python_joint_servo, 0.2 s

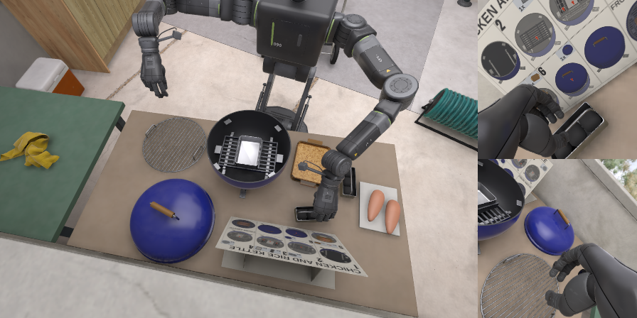R joints 116 75 -95 100 96 -68 4, 495 -370 301, -1 0 -100, 93 38 -1, 21, tips 15 29 124, 24 64 125, 6 65 126, -10 40 66, -21 39 59. L joints 96 41 -111 69 67 -46 54, 666 316 94, 0 1 -100, -98 -18 0, 22, tips 15 -28 125, 21 -65 125, 4 -65 125, -13 -66 122, -28 -68 109. Torso joints 244. Base. Camera 979 159 973, -41 -20 -89, -37 93 -3
right.servo_j([2.027, 1.305, -1.652, 1.746, 1.673, -1.187, 0.071])
right.gripper.move(0.021)
right.move_thumb(0.015, 0.029, 0.124)
right.move_index(0.024, 0.064, 0.125)
right.move_middle(0.006, 0.065, 0.126)
right.move_ring(-0.010, 0.040, 0.066)
right.move_little(-0.021, 0.039, 0.059)
left.servo_j([1.680, 0.710, -1.935, 1.210, 1.165, -0.799, 0.950])
left.gripper.move(0.022)
left.move_thumb(0.015, -0.028, 0.125)
left.move_index(0.021, -0.065, 0.125)
left.move_middle(0.004, -0.065, 0.125)
left.move_ring(-0.013, -0.066, 0.122)
left.move_little(-0.028, -0.068, 0.109)
torso.move(0.244)
base.move(0.000, 0.000, 0.000)

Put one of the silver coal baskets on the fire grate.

right.move_little(-0.022, 0.039, 0.060)
left.servo_j([1.641, 0.697, -1.934, 1.186, 1.142, -0.771, 0.965])
left.move_index(0.021, -0.065, 0.126)
left.move_little(-0.027, -0.068, 0.110)
